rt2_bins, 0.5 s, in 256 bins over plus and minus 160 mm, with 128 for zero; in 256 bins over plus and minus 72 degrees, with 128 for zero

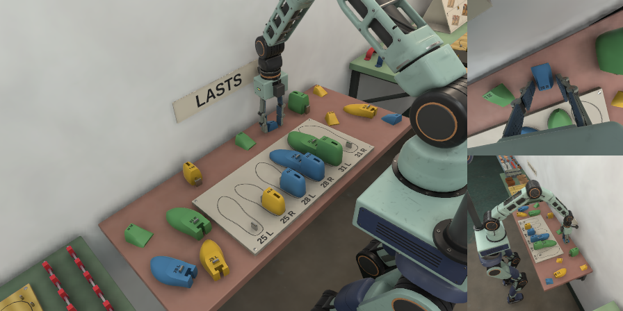R 572 -112 25, 0 0 -100, -17 -99 0, 55. Base. Camera -107 615 724, 60 -48 -64, -68 -73 -10

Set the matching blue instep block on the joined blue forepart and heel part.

0 128 128 127 128 128 128 206 128 128 128
